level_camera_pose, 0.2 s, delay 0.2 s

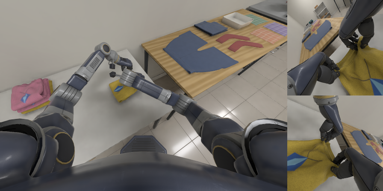R -53 543 397, 0 100 0, 27 0 96, 3, tips 16 40 123, 20 58 125, 5 56 126, -13 51 122, -27 52 109. L -114 545 505, 0 100 0, -96 0 -29, 0, tips 17 -38 124, 21 -52 126, 3 -45 124, -12 -47 122, -28 -49 109. Base. Head 0 60. Camera 1413, 0 87 50, 100 0 0
R487636349500600500527500596003t500500500i500500500m500500500r500500500l500500500 L471636376500600500404500471000t500500500i500500500m500500500r500500500l500500500 B500500500 E500500

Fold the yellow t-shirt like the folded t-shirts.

R483627347500600499526501597000t503531484i499481492m500488494 L467627374500600499405500470000t503468484i497523489m502507496r500499500l500499500 E500499
